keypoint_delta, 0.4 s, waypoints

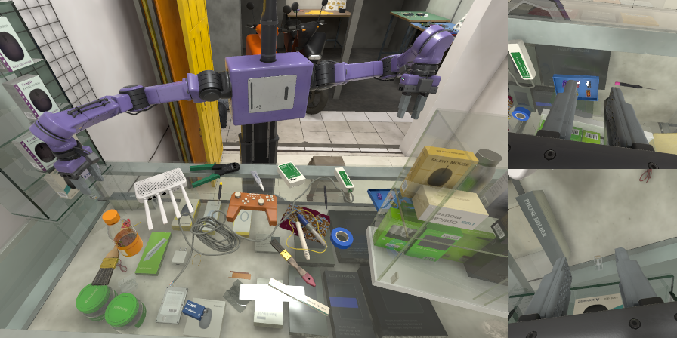R -531 537 528, 1 100 0, -16 1 -99, 50. L 511 385 694, -4 97 -25, 99 0 -14, 34. Base. Camera 1608, 0 67 74, 100 1 0

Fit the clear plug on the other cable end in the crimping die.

R483503500501500499495499500 L500500500 B500500500
